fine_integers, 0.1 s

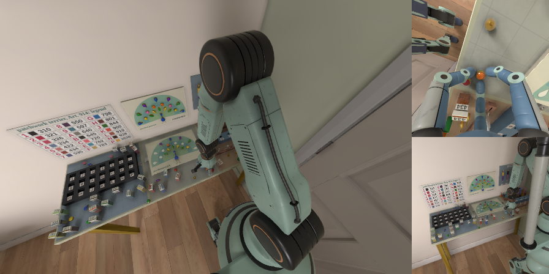R 318 44 815, 0 0 -100, 99 -13 0, 24, tips 0 -20 146, 18 10 146, -17 10 146. Base. Camera 38 180 1532, 54 -25 -81, -42 -91 0
31828,4403,81461,23616,20681,-52,2441,0,-2005,14650,1770,1017,14638,-1726,1040,14650,0,0,0

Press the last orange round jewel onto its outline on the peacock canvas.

31859,4404,81338,23607,20689,-77,1637,0,-1502,14645,1461,857,14620,-1338,786,14640,11,-3,-3
